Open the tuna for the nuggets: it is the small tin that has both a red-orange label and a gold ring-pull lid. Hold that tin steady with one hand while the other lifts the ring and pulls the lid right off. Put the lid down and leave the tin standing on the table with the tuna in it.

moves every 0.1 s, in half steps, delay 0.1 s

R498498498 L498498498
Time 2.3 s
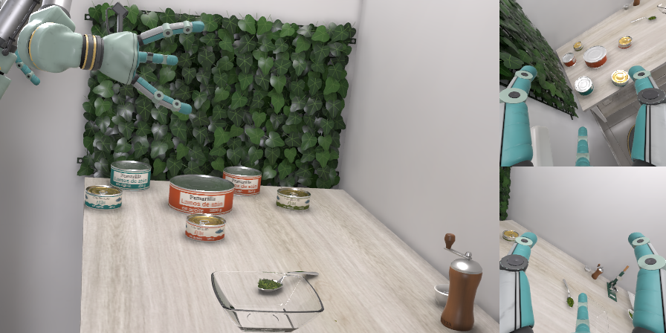C513 R473539597593507535535499406142t500418647i571541647m429541647e409492630 L383555727587550496502489401142t500582647i571459647m429459647e266500735

hold
hold
R496496499
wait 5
R498498500t500501500i499500500m501500500 L497498495t500499500i499501500m501501500
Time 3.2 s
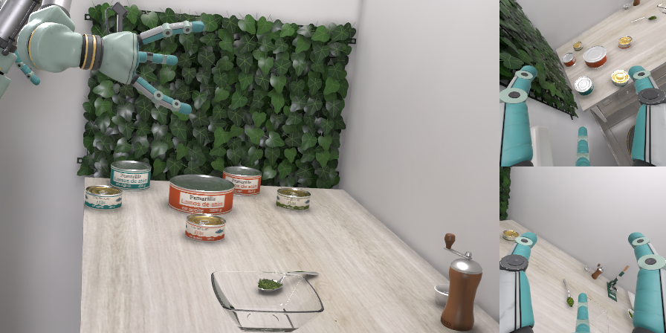C513 R473539597593507535535499406142t500418647i571541647m429541647e409492630 L383555727587550496502489401142t500582647i571459647m429459647e266499735

R499500504494500501500t500509500i492496500m508496500 L503498477496498501500t500491500i492505500m508505500
R501502512487500505500t500512500i490494500m510494500 L510500453490496502500t500488500i490506500m510506500
R504506520476498512500t500511500i491494500m509494500 L522502423484494504500t500489500i490505500m510505500e544520531
R508510527471496515500t500508499i491495499m509495499 L530506405480492504500t500492500i490505500m509505500
R511512530465496518500t500506500i491495500m509495500 L530506417475488506500t500494500i490506500m510506500
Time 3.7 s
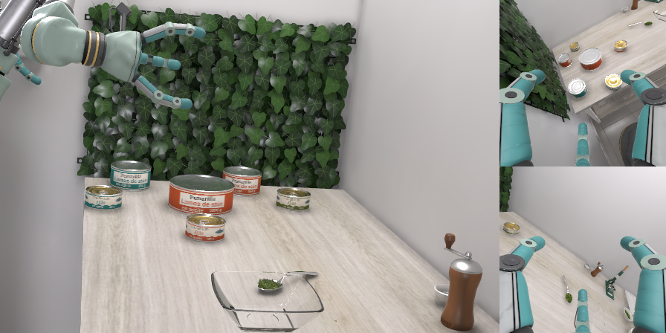C513 R474540599593515535536492407122t500431647i560535647m440534647e410494635 L385556717586551495505482402122t500569647i560465647m440465647e270501738

R509512531465496516500t500505500i491495500m509495500 L524508443469486509500t500495500i491506500m510506500
R509512533465494516500t500506500i490494500m510494500 L516506472465484510500t500495500i491506500m510506500
R507512531467492516500t500507500i490494500m510494500 L510504481463484510500t500493500i490506500m510506500
R507510529467490518500t500508500i490494500m510494500 L510504479463482510500t500492500i490505500m510506500e527502500
R507510529467490518500t500508500i490494498m510494498 L515508474464480512500t500491500i490505500m510506500
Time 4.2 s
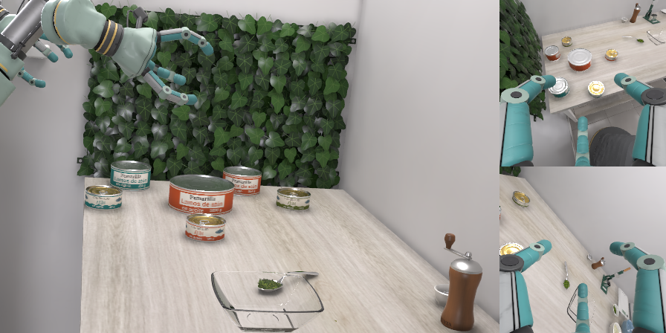C513 R477545607588536532543472414093t500441647i545526647m455526647e413501651 L391558707583556491518459411093t500559647i545474647m455474647e281503740

R509512529467488518500t500508500i490494494m510494494 L520512471464480514500t500491500i490506500m510506500
R511514530467488518500t500508500i490494490m510494490 L522512472464480514500t500492500i490506500m511506500
R511514532468486520500t500508500i489494488m511494488e501532549 L521512473464480512500t500492500i489506500m511506500
R509512533468486520500t500512494i490494492m510494492 L521512473464480512500t500489500i494503500m505503500
R507510531469484519500t500512490i491495495m509495495 L518512471464478514500t500488500i495503500m505503500
